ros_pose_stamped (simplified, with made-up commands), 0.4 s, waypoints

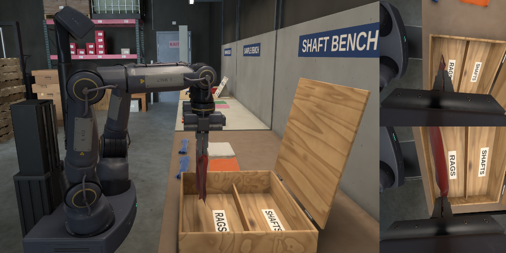R 437 -208 1092, 0 0 -100, 100 1 0, 2. L 434 -13 1092, 0 1 -100, 100 1 0, 2. Base. Camera 398 -1053 1374, 0 97 -23, 100 0 -1
right_pose: {position: {x: 0.4375, y: -0.2082, z: 1.0920}, orientation: {x: 0.704, y: 0.710, z: -0.002, w: 0.000}}
right_gripper: {position: 0.0022}
left_pose: {position: {x: 0.4336, y: -0.0129, z: 1.0920}, orientation: {x: -0.703, y: -0.711, z: -0.002, w: 0.001}}
left_gripper: {position: 0.0024}
base: {forward: 0.0000, left: 0.0000, turn_left: 0.000}

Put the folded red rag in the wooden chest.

right_pose: {position: {x: 0.4378, y: -0.2079, z: 1.0921}, orientation: {x: 0.704, y: 0.710, z: -0.003, w: 0.001}}
right_gripper: {position: 0.0001}
left_pose: {position: {x: 0.4339, y: -0.0126, z: 1.0920}, orientation: {x: -0.703, y: -0.711, z: -0.002, w: 0.000}}
left_gripper: {position: 0.0000}
base: {forward: -0.0029, left: -0.0260, turn_left: 0.000}
